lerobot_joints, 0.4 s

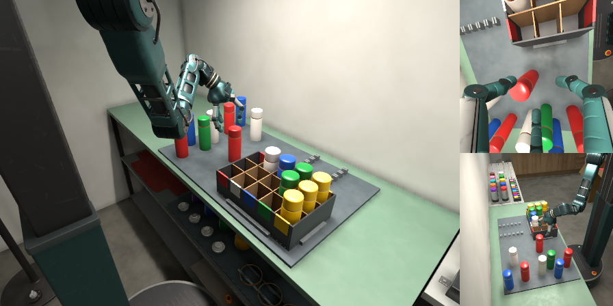R joints -42 21 99 -52 -102 -120, 468 194 213, 15 -13 -98, -76 61 -20, 76, tips 0 -46 153, 40 23 153, -40 23 153. Torso joints 755. Base. Camera -94 -522 632, 54 66 -52, 78 -63 0
{"j1.pos": -41.8, "j2.pos": 21.3, "j3.pos": 98.8, "j4.pos": -52.3, "j5.pos": -101.8, "j6.pos": -119.8, "grip.pos": 51, "thumb_x.pos": 0.0, "thumb_y.pos": -46.5, "thumb_z.pos": 152.8, "index_x.pos": 39.6, "index_y.pos": 22.8, "index_z.pos": 152.6, "middle_x.pos": -40.1, "middle_y.pos": 23.1, "middle_z.pos": 152.8, "t1.pos": 755.0, "forward.pos": 0.0, "left.pos": 0.0, "turn_left.pos": 0.0}

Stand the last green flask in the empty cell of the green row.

{"j1.pos": -51.2, "j2.pos": 36.8, "j3.pos": 72.0, "j4.pos": -51.3, "j5.pos": -99.7, "j6.pos": -106.2, "grip.pos": 52, "thumb_x.pos": 0.0, "thumb_y.pos": -46.5, "thumb_z.pos": 153.0, "index_x.pos": 40.0, "index_y.pos": 22.9, "index_z.pos": 152.7, "middle_x.pos": -40.7, "middle_y.pos": 23.2, "middle_z.pos": 152.8, "t1.pos": 755.1, "forward.pos": -0.1, "left.pos": 0.0, "turn_left.pos": 0.0}
